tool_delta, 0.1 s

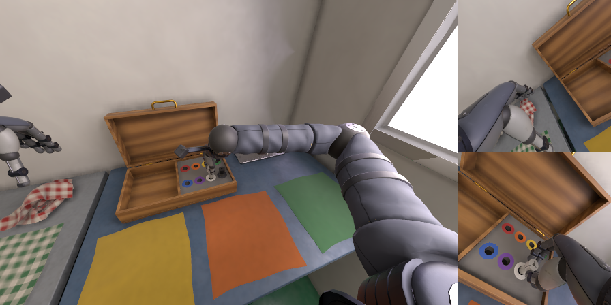R -67 386 411, -3 100 4, -33 -5 94, 15, tips 15 31 124, 24 62 126, 7 61 124, -10 42 56, -22 42 51. L -423 224 258, 0 100 0, 34 0 -94, 96, tips 15 12 123, 21 -106 124, 4 -106 125, -13 -107 122, -28 -104 102. Base. Head -20 37. Camera 479, 0 61 80, 100 0 0

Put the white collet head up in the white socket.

R500499503500500500485t502511497i499493498m500496498r501499501l500500500 L500500500t500500500i500500500m500500500 B500500500
